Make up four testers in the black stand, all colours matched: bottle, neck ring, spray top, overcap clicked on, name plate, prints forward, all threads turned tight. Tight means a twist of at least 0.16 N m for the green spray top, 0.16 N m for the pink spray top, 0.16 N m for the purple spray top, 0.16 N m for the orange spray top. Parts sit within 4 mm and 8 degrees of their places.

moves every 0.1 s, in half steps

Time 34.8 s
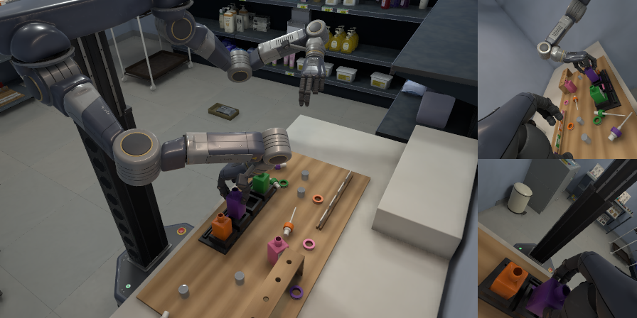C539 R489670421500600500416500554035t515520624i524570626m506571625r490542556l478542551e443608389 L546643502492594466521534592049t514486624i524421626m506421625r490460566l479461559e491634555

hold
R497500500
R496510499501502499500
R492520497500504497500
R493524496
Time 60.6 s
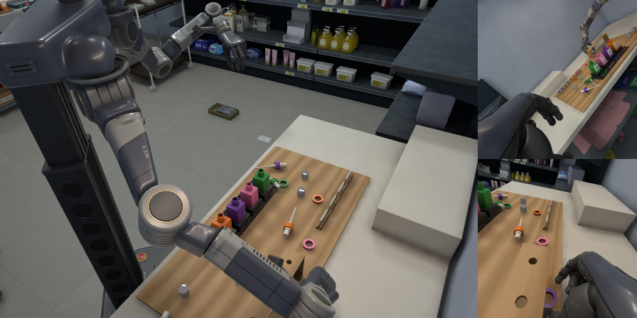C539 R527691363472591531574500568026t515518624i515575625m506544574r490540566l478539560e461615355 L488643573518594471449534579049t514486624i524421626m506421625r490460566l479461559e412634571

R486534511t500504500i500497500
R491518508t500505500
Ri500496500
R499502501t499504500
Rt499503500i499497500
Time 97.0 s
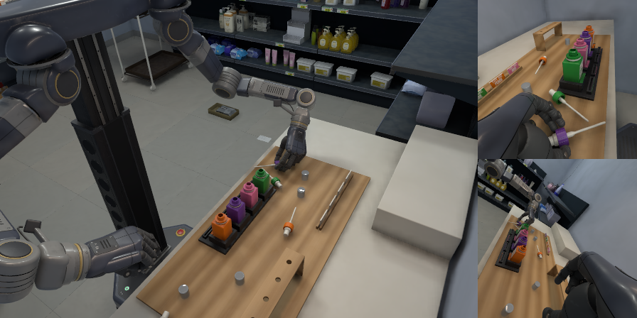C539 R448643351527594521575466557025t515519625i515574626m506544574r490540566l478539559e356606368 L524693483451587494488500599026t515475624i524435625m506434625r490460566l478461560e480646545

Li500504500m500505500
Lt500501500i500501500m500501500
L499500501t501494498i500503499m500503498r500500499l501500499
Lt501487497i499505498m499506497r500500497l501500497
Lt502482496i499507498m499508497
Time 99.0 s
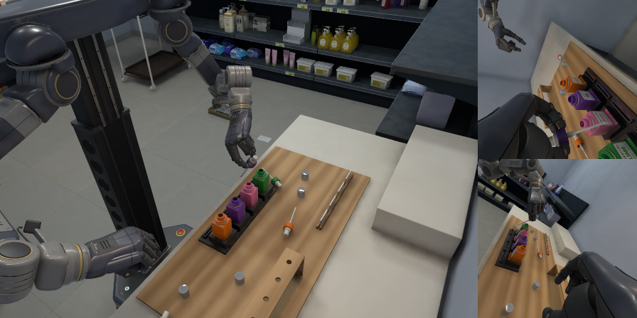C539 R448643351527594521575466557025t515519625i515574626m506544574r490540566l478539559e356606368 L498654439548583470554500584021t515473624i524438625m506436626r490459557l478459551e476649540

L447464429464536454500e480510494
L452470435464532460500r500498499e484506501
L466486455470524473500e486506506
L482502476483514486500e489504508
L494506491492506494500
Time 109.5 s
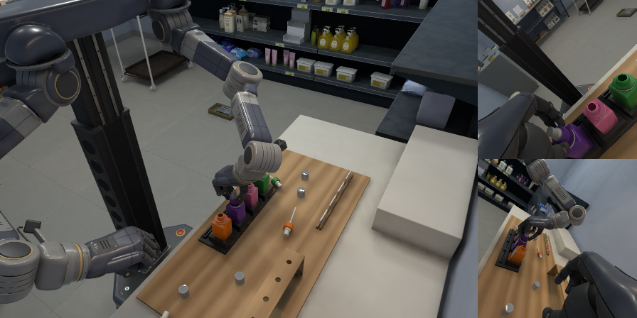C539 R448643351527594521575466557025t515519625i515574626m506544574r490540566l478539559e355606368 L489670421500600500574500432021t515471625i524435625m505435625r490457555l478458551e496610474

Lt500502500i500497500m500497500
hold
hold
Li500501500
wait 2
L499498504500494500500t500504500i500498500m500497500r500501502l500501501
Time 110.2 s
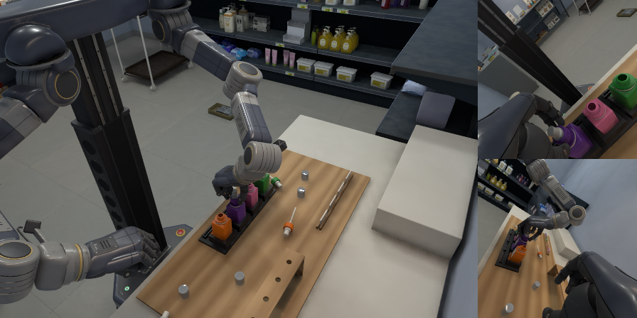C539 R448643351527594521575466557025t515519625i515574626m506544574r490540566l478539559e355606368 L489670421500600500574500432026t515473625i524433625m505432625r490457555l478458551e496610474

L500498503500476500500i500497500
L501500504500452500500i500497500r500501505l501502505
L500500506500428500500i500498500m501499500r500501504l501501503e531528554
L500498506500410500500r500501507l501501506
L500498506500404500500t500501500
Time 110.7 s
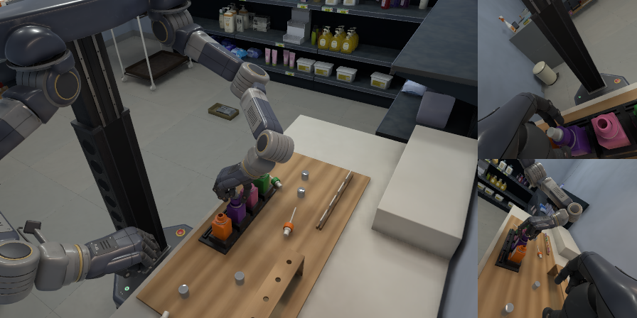C539 R448643351527594521575466557025t515519625i515574626m506544574r490540566l478539559e355606368 L489670421500600501598500479033t515477625i524429625m506429626r490459562l479460556e502617486

L500498503497402500500r500501504l500501504e519548591
L499498501497402500500r500500502
L497498503500404500500
L499500504500404500500
L499500504500404500500
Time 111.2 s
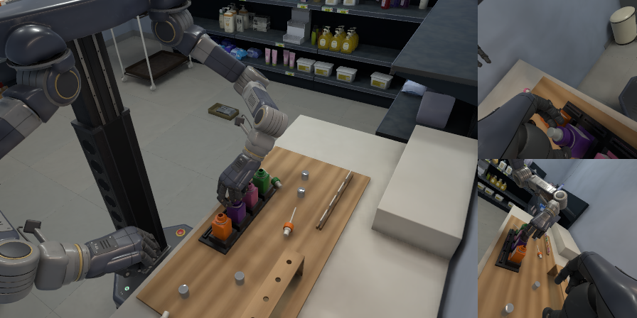C539 R448643351527594521575466557025t515519625i515574626m506544574r490540566l478539559e355606368 L489670421501600501581499558034t515478625i524429625m507428626r490460566l479461560e502631511

L497498503499402501500e471542562
L497498503499402501500
L499498501500404500500
L499500501501404499500
L499500501500404497500
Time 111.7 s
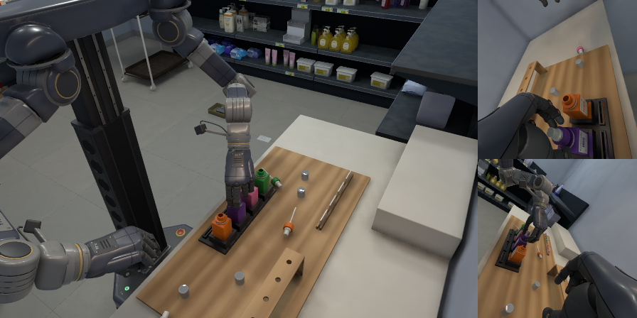C539 R448643351527594521575466557025t515519625i515574626m506544574r490540566l478539559e355606368 L489670421500600501493499600034t515478625i524429625m507428626r490460566l479461560e491643521

L500500503499402499500
L500500503500402500500
L499500504501408499500t500498500m500501500
L500500503501426499500t501493499i500503500m500503499r500500499l500500499e493496445
L500502503503450500500t500494500i500505500m500505500r499500500l501500500
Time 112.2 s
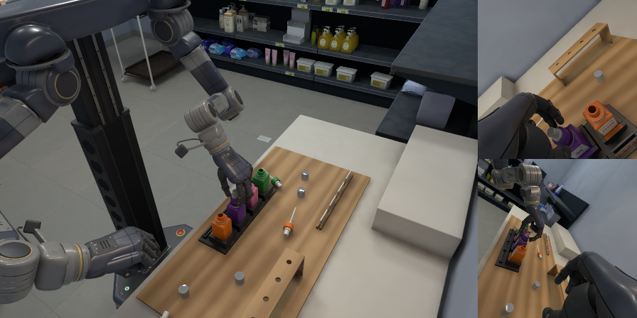C539 R448643351527594521575466557025t515519625i515574626m506544574r490540566l478539559e356606368 L489670421500600499424500565033t515477625i524429625m507429625r490460566l479461560e482648510

L501502504503476500500t500495500m500505500
L499500504501494499500t500497500i500505500m500505500r500500501
Lt500499500i500503500m500503500
Lt501487496i499506498m499506497r500500499l500500499
Lt502475491i498510496m499510495r500500497l500500497
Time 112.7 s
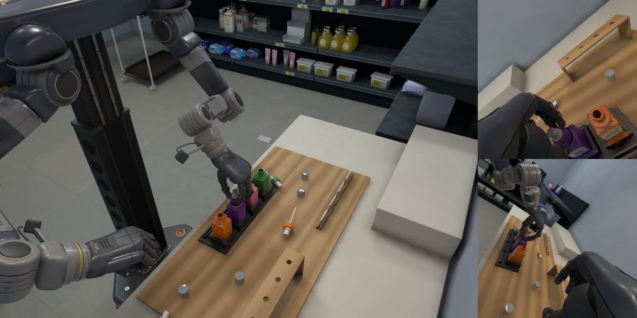C539 R448643351527594521575466557025t515519625i515574626m506544574r490540566l478539559e355606368 L489670421500600500414500552022t515472625i524436625m506435625r490460566l479461559e482647507

L500500503500506500500t503472489i498511496m499512495
L500500503500524500500t502474490i499512496r500500497l501500497
L499500504500548500500t501482494i499509498m500510497r500500497l501499497
L499500504500572500500
L500500503501590501500t500481494m500511496r500500497l500500498e528488551
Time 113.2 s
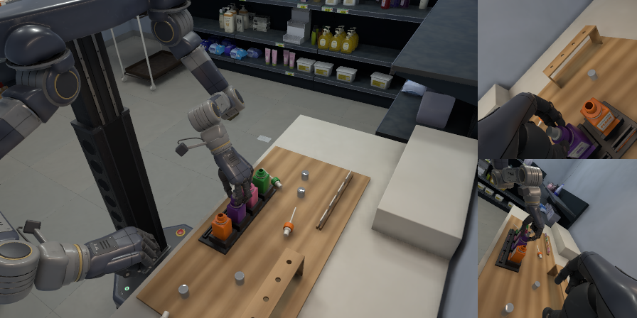C539 R448643351527594521575466557025t515519625i515574626m506544574r490540566l478539559e355606368 L489670421500600501437500578019t516469624i524436625m506434625r490460561l479460555e483648514

L500500503501596501500t500479492i498510496m500512495l500500498
L501500504499596501500t500477492i498511496r500499497l500500498
L500500503499598501500t500478492i499510497l500499498
L500500503500598500500t500477492r500499498
L501500504501598501500
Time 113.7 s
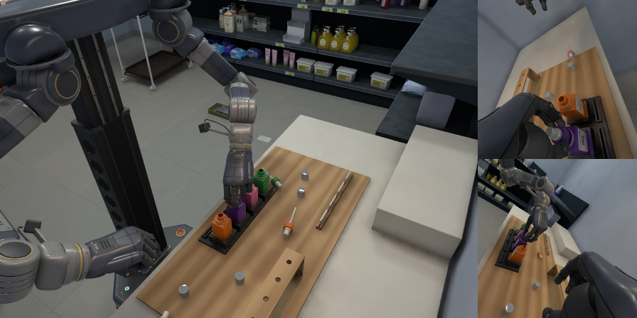C539 R448643351527594521575466557025t515519625i515574626m506544574r490540566l478539559e356606368 L489670421501600501515499599019t516469624i524436625m506435625r490459558l479460552e495639520

L500500503500598503500r500499499l500499499
L501500501500598503500
L501500501500598503500t499479492i498509497m500511496r499499499l500499499
L499500501500598500500
L499500501500598500500e509442407
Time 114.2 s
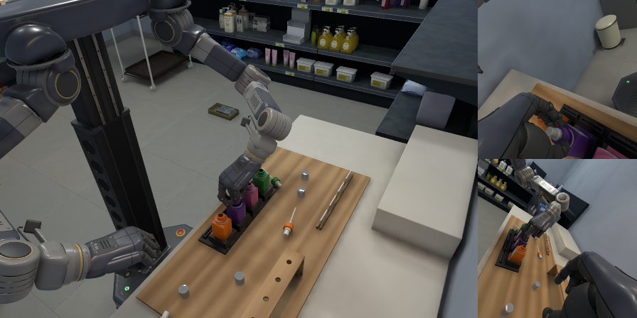C539 R448643351527594521575466557025t515519625i515574626m506544574r490540566l478539559e355606368 L489670421501600500592499539019t516470624i523436625m506435625r490458556l478458551e504626503

L499500501501598501500
L499500501503596500500
L497498503501598499500
L497498503500592500500
L497498503501574499500e467462435
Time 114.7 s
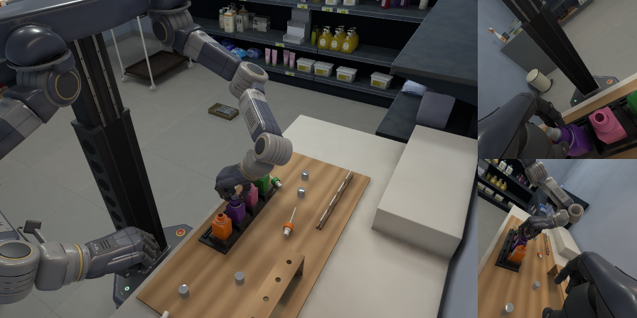C539 R448643351527594521575466557025t515519625i515574626m506544574r490540566l478539559e355606368 L489670421499600499587500451019t515469624i523436625m506435625r490458556l478458551e499613479

L499498504501550499500
L499498504501524499500r500499499
L499498504501508499500t499485496i499506499m500508497
hold
hold
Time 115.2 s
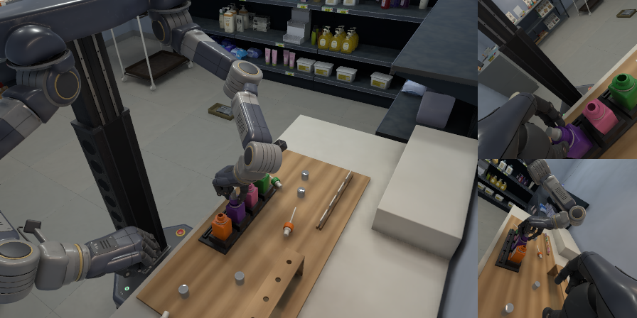C539 R448643351527594521575466557025t515519625i515574626m506544574r490540566l478539559e355606368 L489670421500600500574500432019t515470624i523436625m506435625r490457556l478458550e496609474

Lt499490497i500504499m500505498
Lt500497499i500501499m500501499
Lt500501500i500499500m500499500
Lt500502500i500497500m500498500
Lt500503500i500497500m500497500
hold
Lm500499500
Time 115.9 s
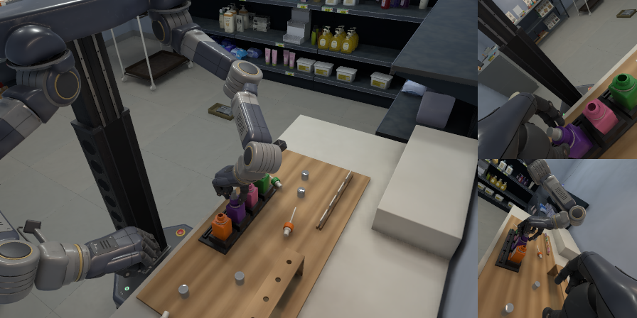C539 R448643351527594521575466557025t515519625i515574626m506544574r490540566l478539559e355606368 L489670421500600500574500432027t515474624i524432625m506431625r490457556l478458550e496609474

Lm500501500r500500501
L500500503500494500500t500503500i500497500m500498500r500502502l500501502
L500500503500476500500r500501504l500501503
L500500506500452500500t500503500r500503505l501502506
L500498506497428500500r500501506l500500504
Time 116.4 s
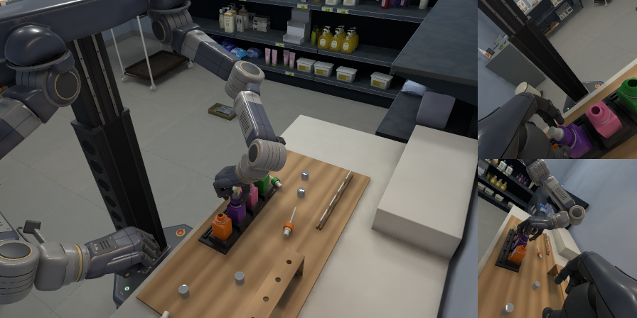C539 R448643351527594521575466557025t515519625i515574626m506544574r490540566l478539559e355606368 L489670421500600501585500448032t515477624i524429625m506429625r490459560l478460554e498611477

L500498506497410500500l500500502e536540577
L499498504500404500500r500499503l500500502
L499500504500402500500r500500502e519546591
L499500504499402501500r500500502
L499498504499404501500l501500501
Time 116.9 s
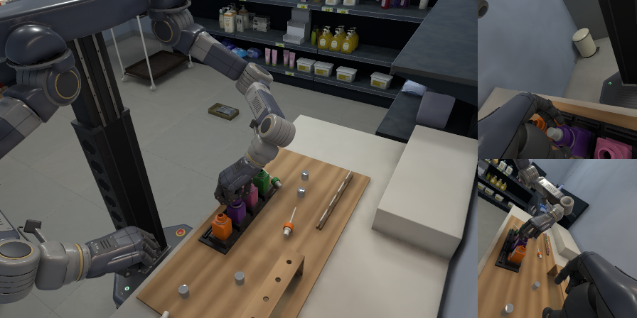C539 R448643351527594521575466557025t515519625i515574626m506544574r490540566l478539559e355606368 L489671421501600500594499534033t515477624i524429625m506429625r490460565l478460558e504624502

L499498501500404500500r500500501l501500501
L499498501500404500500e483542573
L499500504500404500500l500501501
L499500504500402500500
L497498503499402499500
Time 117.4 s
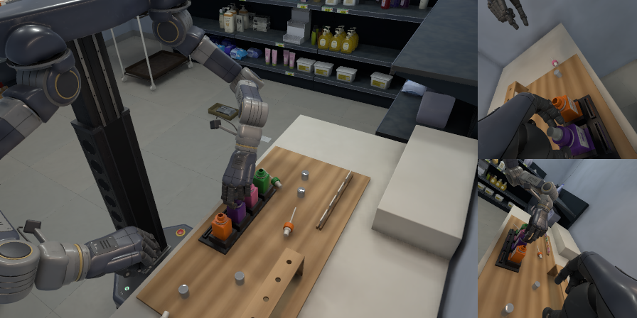C539 R448643351527594521575466557025t515519625i515574626m506544574r490540566l478539559e355606368 L489670421500600501529499596033t515477624i524429625m506429625r490460566l478461559e497637520

L497498503499404499500
L499500501500404500500
L499500501500402500500
L500500503501402499500
L500502503501408499500e478508440
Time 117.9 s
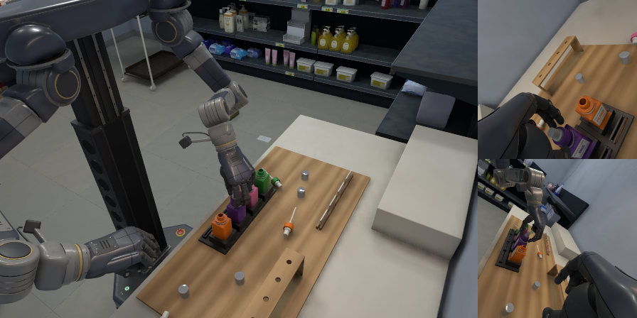C539 R448643351527594521575466557025t515519625i515574626m506544574r490540566l478539559e356606368 L489670421500600500441500581033t515477624i524429625m506429625r490460566l478461559e485647516

L500502503501426499500t501494499i500502500m500503499r500500499
L500500503501450499500t500496500i500504500m501505500r500500501
L499500504501476499500t500496500r500500501
Lt500498501i500504501m500504501
Lt500497500i500504500m500505500
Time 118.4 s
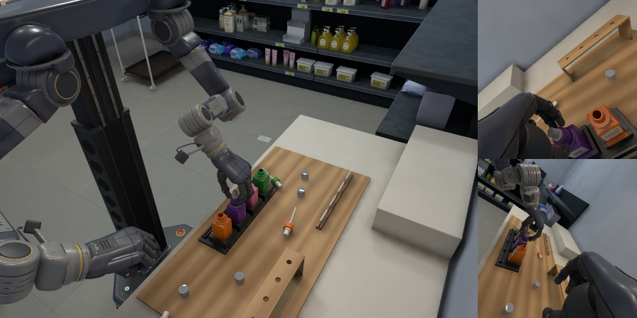C539 R448643351527594521575466557025t515519625i515574626m506544574r490540566l478539559e356606368 L489670421500600500414501551025t515473624i524433625m507433625r490460567l478461559e483647507

Lt500501500i500505500r500500499
L500500503501500501500t500492498i499503499m500504498
Lt501481494i499507497m499507496r500500497l501499498
Lt502474491i498509496m499509495r500500497
L497500503500506500500t502481494i499507498m500508497r500500497l501499497
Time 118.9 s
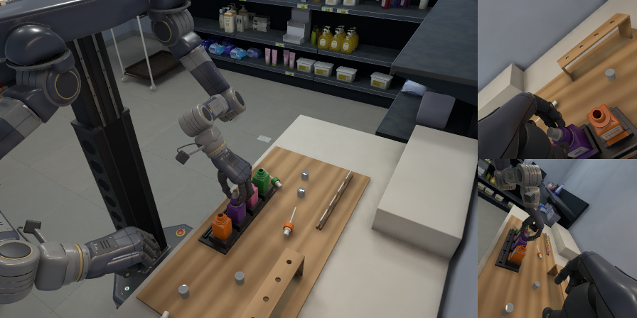C539 R448643351527594521575466557025t515519625i515574626m506544574r490540566l478539559e356606368 L489670421500600501414500551019t515470623i524436625m506435624r490460564l479460558e483647507

L497500503500524500500t502481494i499509498m500510497r500500497
L499498504500548500500t502480494r500500497l500500498e512500538
L500500506500574500500t501481494r500500497l500500498
L500500503500590500500t501480494i498510497m500511496r500500497l500500498
L500500503499596501500t501479493l500499498e541476544
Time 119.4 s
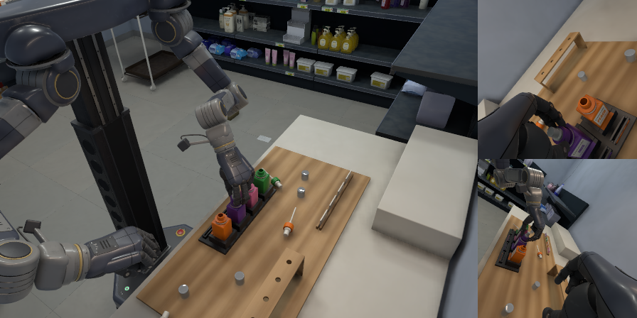C539 R448643351527594521575466557025t515519625i515574626m506544574r490540566l478539559e355606368 L489670421501600501452499588019t516470624i524436625m506436625r490460560l479460554e486646517

L500500503500598503500t501478492i498511496r500499497l500499498
L500500503501596501500t501480493i499510497l500499498
L500500503499596501500m499510496l500499498
L500500503500598503500
L500500503501598501500t500481494i498509497r500499499
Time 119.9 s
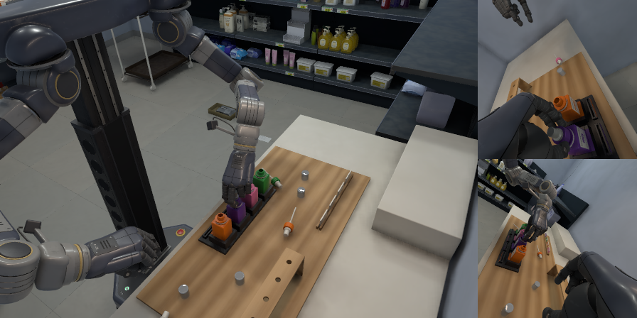C539 R448643351527594521575466557025t515519625i515574626m506544574r490540566l478539559e355606368 L489670421501600501541499591019t516470624i524437625m506436625r490459557l478458551e500634519

L500500503500598500500
L500500503499598501500
L499500501500598503500t500482494i499508497m500509497r499498499
L499500501501598501500e502444402
L499498501500598500500t500481494
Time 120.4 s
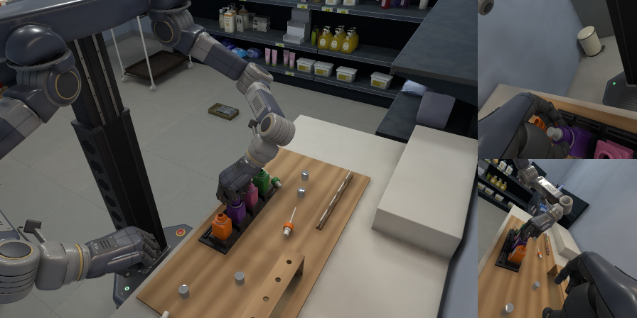C539 R448643351527594521575466557025t515519625i515574626m506544574r490540566l478539559e355606368 L489671421500600500595500530019t515470624i524437625m506436625r490457556l478458551e505621498

L499498501500596500500
L497500503500596500500
L499500504499592499500t501480493i498509497m500510496e465454416
L499498504499574499500
L500498503501550499500
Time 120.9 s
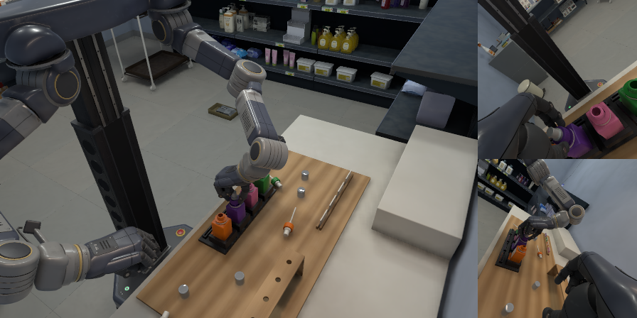C539 R448643351527594521575466557025t515519625i515574626m506544574r490540566l478539559e355606368 L489671421499600499581500441019t515470624i524436625m506436625r490457556l478458551e498610476

L501500504501524499500t500484495i499507498m500508497
Lt500486496
hold
L499498504
Li499506498m500507497
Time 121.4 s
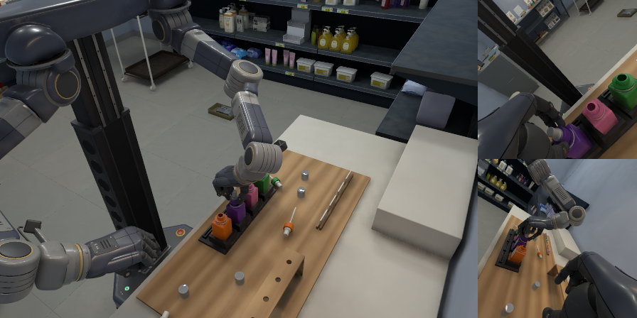C539 R448643351527594521575466557025t515519625i515574626m506544574r490540566l478539559e355606368 L489671421500600500574500433019t515471624i524436625m506436625r490457556l478458551e496609474

hold
Lt500491497i499504499m500505498
Lt500498500i500501500m500501500
Lt500501500i500499500m500499500
Lt500502500i500498500m500498500
Lt500502500i500497500m500497500
hold
L500500503500494500500t500504500i500496500m500496500r500501501l500501501
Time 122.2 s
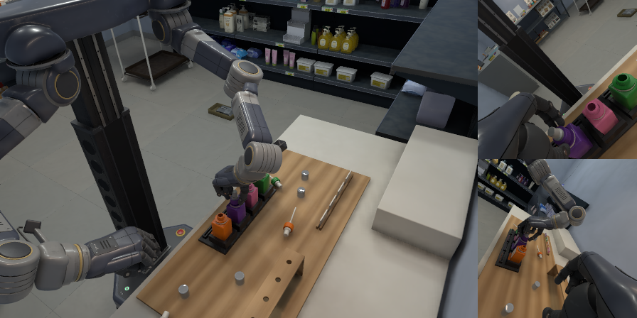C539 R448643351527594521575466557025t515519625i515574626m506544574r490540566l478539559e355606368 L489671421500600500574500433026t515474624i524433625m506432625r490457556l478458551e496609474

L500500503500476500500r500501502l500500503
L499498504500454500500t500503500i500497500r500502506l500501504
L499498504499428499500r500501504l501502506
L500500506499410499500r500501506e538536578
L500500506499404501500r500501505l501500502
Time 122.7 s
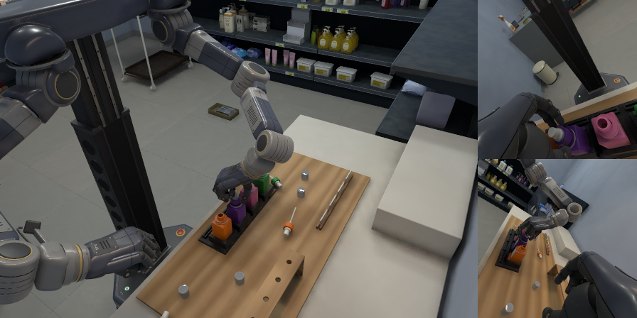C539 R448643351527594521575466557025t515519625i515574626m506544574r490540566l478539559e355606368 L489671421501600500598499479033t515477624i524429625m506429625r490459562l478461557e503615486

L499498504499404501500r500501503l500500502
L499498501499402501500r500500502e511548593
L499500501500402500500
L499500504500404500500l501500501
L499498504499404499500
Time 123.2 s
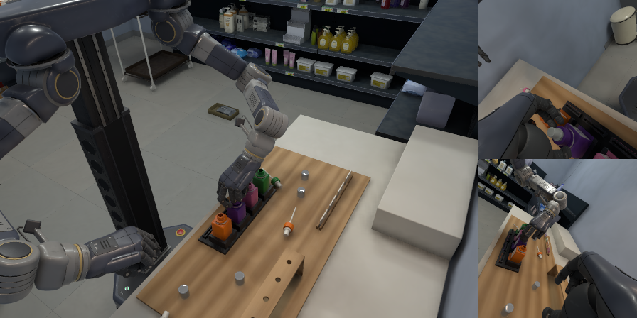C539 R448643351527594521575466557025t515519625i515574626m506544574r490540566l478539559e355606368 L489671421501600501575499566033t515477624i524429625m506429625r490459566l478461559e504628511

L499498504499402499500
L497500503499402501500e471538548
L497500503499404501500
L499498501500404500500
L499498501500404500500
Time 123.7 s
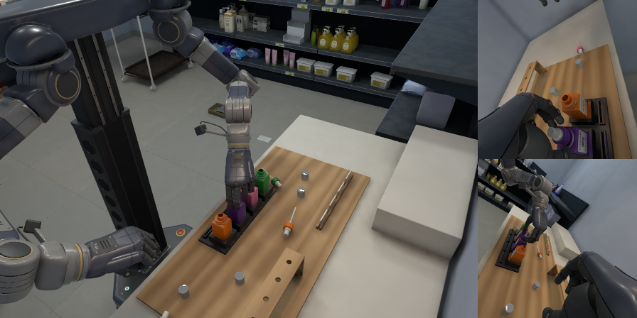C539 R448643351527594521575466557025t515519625i515574626m506544574r490540566l478539559e355606368 L489670421500600500493500600033t515477624i524429625m506429625r490459566l479461559e494640522

L499500501501402499500
L500502503501402499500
L500502503501408499500t500499500i500499500e474512442
L500500503501426499500t501493499i500502500m500503499r500500499l500500499
L501500504501450499500t500495500i500504500m500505500r500501500l500501500
